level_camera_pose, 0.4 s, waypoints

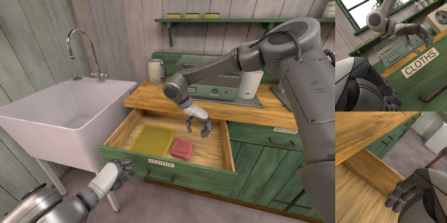R 131 418 491, -3 100 1, 98 3 -21, 40, tips 14 22 134, 25 78 136, 7 79 135, -11 79 131. L -137 480 323, 35 71 62, -34 71 -62, 0, tips 17 -44 134, 25 -55 135, 7 -54 135, -11 -55 131. Camera 1254, 0 54 84, 100 0 0
R533605373497600501598503479040t500500500i500500500m500500500r500500500 L466620331535571562466571438000t500500500i500500500m500500500r500500500

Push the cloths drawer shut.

R542597371500600500599500484040m500500501 Lt501497499i499503499m500501500
